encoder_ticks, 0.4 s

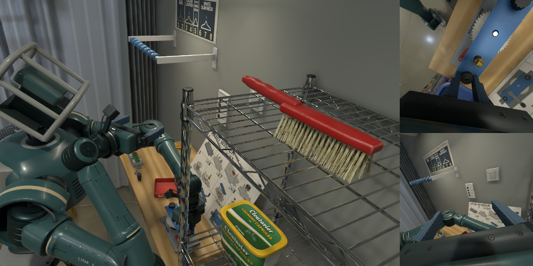R joints 76 31 -9 142 -106 88 41, 325 -85 500, 63 77 -7, 77 -63 0, 110. L joints 92 -5 -101 68 -84 80 -164, 464 -98 75, 0 -1 -100, 84 55 0, 25. Torso joints 400. Base. Camera 332 -787 850, 19 86 -47, 98 -19 5
2908,2403,1946,3661,842,3046,2517,110,3092,1988,901,2822,1092,2959,180,25,400,0,0,2048

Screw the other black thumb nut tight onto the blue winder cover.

2907,2403,1947,3661,842,3045,2517,110,3092,1988,901,2817,1096,2964,181,36,400,0,0,2048
